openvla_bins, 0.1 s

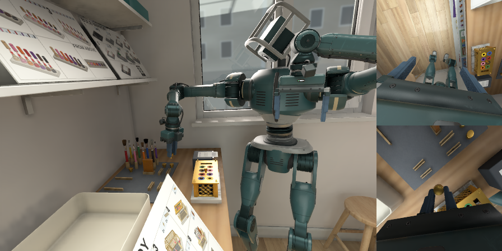R -77 131 915, -5 94 32, 59 -23 77, 23. L 336 -29 593, 6 97 24, -84 -8 54, 110. Base. Camera 517, -6 -97 -24

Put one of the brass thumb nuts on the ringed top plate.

143 129 117 127 118 124 0 128 128 128 128 128 128 255 128 128 128
